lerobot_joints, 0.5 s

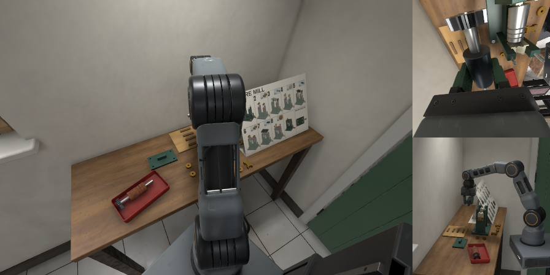R joints 39 23 87 0 70 69, 434 -305 984, 0 0 -100, -95 31 0, 39. Torso joints 414. Base. Head -45 46. Camera -3 108 1443, 49 -49 -72, -71 -70 0
{"j1.pos": 39.3, "j2.pos": 22.5, "j3.pos": 87.3, "j4.pos": 0.3, "j5.pos": 70.2, "j6.pos": 68.8, "grip.pos": 42, "t1.pos": 413.7, "forward.pos": 0.0, "left.pos": 0.0, "turn_left.pos": 0.0, "pan.pos": -45.2, "tilt.pos": 45.9}

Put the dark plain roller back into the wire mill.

{"j1.pos": 47.5, "j2.pos": 9.6, "j3.pos": 101.9, "j4.pos": -0.1, "j5.pos": 68.7, "j6.pos": 60.6, "grip.pos": 0, "t1.pos": 413.9, "forward.pos": 0.0, "left.pos": 0.0, "turn_left.pos": 0.0, "pan.pos": -45.2, "tilt.pos": 45.9}
